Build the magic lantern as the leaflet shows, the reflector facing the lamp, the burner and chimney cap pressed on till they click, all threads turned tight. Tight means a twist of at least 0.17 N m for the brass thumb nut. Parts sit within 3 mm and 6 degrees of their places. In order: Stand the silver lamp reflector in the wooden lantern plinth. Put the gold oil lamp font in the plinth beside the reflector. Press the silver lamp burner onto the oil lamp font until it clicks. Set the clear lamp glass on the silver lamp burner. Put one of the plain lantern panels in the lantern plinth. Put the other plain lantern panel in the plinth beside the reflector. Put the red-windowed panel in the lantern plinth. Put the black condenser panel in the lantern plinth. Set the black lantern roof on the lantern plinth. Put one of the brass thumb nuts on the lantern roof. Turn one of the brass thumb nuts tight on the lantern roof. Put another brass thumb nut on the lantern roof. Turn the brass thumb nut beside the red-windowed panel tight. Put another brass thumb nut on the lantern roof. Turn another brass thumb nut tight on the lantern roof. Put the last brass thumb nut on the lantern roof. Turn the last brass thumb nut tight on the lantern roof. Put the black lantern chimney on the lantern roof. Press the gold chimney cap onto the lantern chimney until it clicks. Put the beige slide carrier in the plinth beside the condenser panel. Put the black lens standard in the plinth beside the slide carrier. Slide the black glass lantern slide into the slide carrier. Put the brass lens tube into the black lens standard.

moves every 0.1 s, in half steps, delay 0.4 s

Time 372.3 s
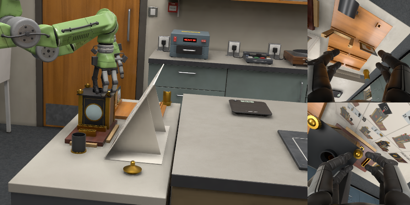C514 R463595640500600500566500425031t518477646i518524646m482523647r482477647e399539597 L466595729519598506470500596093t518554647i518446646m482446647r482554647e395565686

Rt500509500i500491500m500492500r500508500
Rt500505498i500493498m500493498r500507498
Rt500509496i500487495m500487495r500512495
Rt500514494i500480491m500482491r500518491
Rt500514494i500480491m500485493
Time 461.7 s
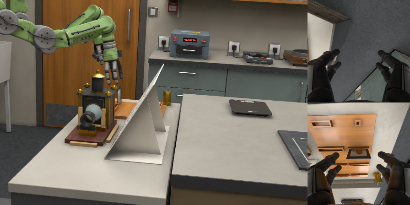C514 R465604742520598498511500599094t519445646i518555646m482555646r482445646e388554700 L441595822519598506471500596093t518554647i518446646m482446647r482554647e372571781

R497502497
R499512499500500503500
R499526499500500506500
R499538499
R497540497t500504501i500496501m500496501r500504501
R497532497i500495501m500495501r500505501
R497518497t500502500i500498500m500498500r500502500
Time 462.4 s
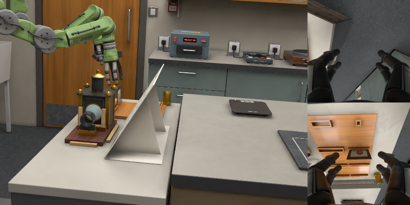C514 R465606742519598498511500599094t519445646i518555646m482555646r482445646e389553701 L441595822519598506471500596093t518554647i518446646m482446647r482554647e372571781

Rt500501500i500498500m500498500r500502500
Rt500501500
Rt500499500i500501500m500501500r500499500
Rt500503500i500496500m500496500r500504500
Rt500504500
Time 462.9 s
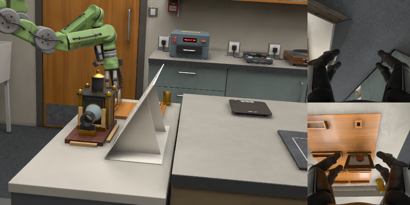C514 R465614742518598498511500599087t519449647i518551647m482551647r482449647e389555700 L441595822519598506471500596093t518554647i518446646m482446647r482554647e372571781

Rt500504500r500504500
Rt500503500i500496500m500501500r500504500
Rm500501500r500499500
Rt500502500r500499500
Rt500498500m500499500r500501500
Rt499500500i500497500m500496500r500505500
hold
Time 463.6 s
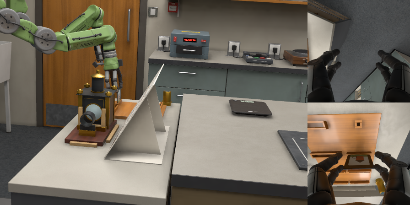C514 R465614742518598498511500599075t519454647i518545647m482550647r482452647e389555700 L441595822519598506471500596093t518554647i518446646m482446647r482554647e372571781

Rt500501500i500497500
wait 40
R499498499
R500498497
R500496497
R500494497
R500492497
R499490499
R499490499
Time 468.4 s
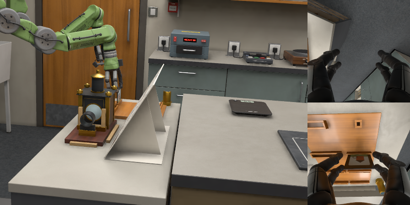C514 R465614742518598498511500599072t518454647i518542647m482549647r482453647e389555700 L441595822519598506471500596093t518554647i518446646m482446647r482554647e372571781

hold
R497496497
hold
hold
hold
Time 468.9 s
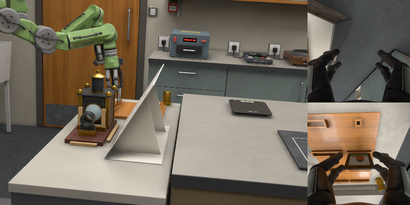C514 R466612742518598498511500599072t518454647i518542647m482549647r482453647e390554700 L441595822519598506471500596093t518554647i518446646m482446647r482554647e372571781

R496488499
R497476497
R500462494
R504450487499496501500
R514440469500490503500
R524434448500484503500
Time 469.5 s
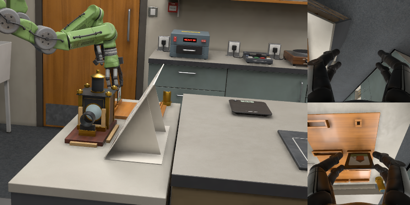C514 R465610742518598498511500599072t518454647i518542647m482549647r482453647e390554700 L441595822519598506471500596093t518554647i518446646m482446647r482554647e372571781

R528432427500476503500
R531432410499468504500
R530438400499460504500
R527446394499450504500
R522452388499440504500
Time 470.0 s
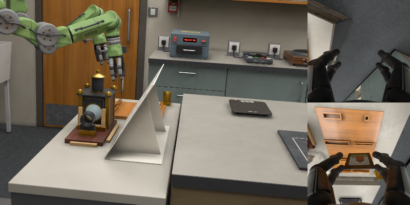C514 R472592729516599501495500600071t518454647i518542647m482549647r482453647e393549695 L441595822519598506471500596093t518554647i518446646m482446647r482554647e372571781

R517456387497434503500
R513462385499430501500
R509466384500428503500
R505468380501430501500e513450436 Le503502500
R499472380503434500500
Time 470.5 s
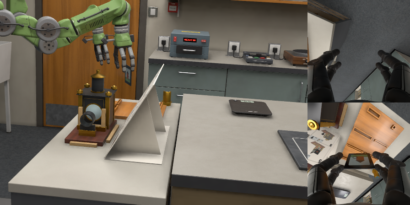C514 R478580702512599506450500587071t518454647i518542647m482549647r482453647e399541680 L441595822519598506471500596093t518554647i518446646m482446647r482554647e372571781

R493476380503442497500
R488480380503448497500
R481484381503458497500
R473490383501466499500
R461496387501474499500
